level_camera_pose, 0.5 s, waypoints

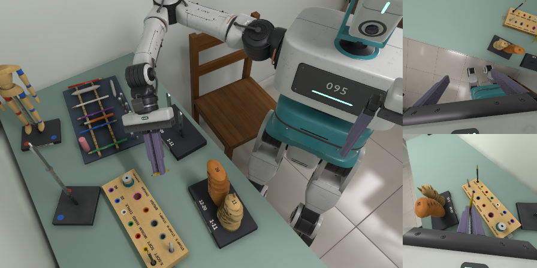R -116 727 426, 16 75 -64, -97 23 2, 6. L 330 466 283, 0 100 0, -86 0 51, 128. Base. Camera 884, 0 80 60, 100 0 0
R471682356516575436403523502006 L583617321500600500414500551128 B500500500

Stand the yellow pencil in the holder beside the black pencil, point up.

R466684324530537412405507470000
